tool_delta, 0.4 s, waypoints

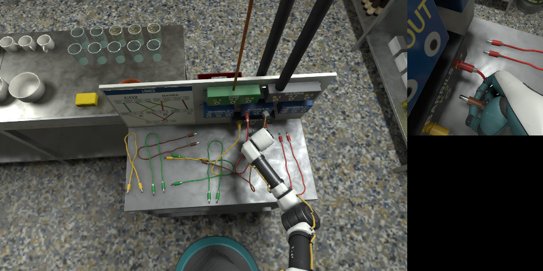R 224 1103 425, -47 79 39, 87 49 4, 2, tips 19 34 106, 18 58 108, 6 45 63, -10 43 56, -22 42 51. Base. Camera 2003, -1 93 36, 100 1 0

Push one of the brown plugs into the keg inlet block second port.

R509497505501504498498t502521486i505478485m500500500r500500500l501499501 B500500500
